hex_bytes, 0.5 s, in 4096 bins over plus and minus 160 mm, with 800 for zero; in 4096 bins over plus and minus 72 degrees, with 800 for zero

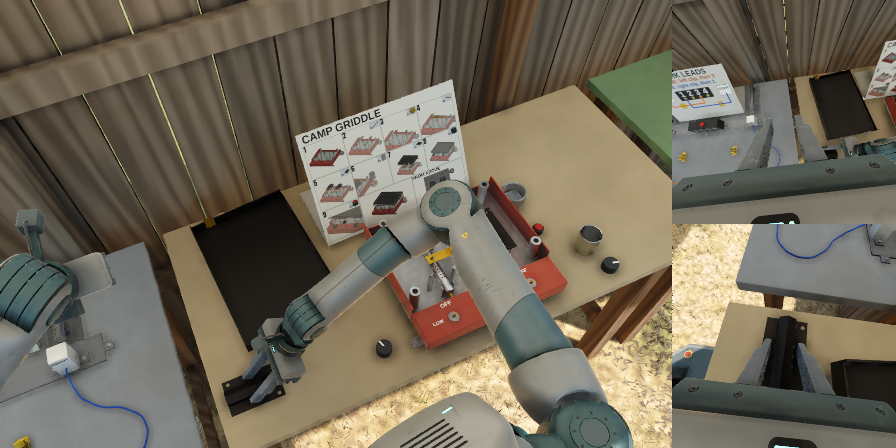R -241 1220 435, -53 82 -23, -39 0 92, 45. L -423 752 437, -23 82 53, 92 0 40, 38. Base. Camera 1239, -4 82 58, 100 5 0

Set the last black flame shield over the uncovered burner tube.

7DF7DA72A7E77FD82CC3F800800800800800800B3C800800800
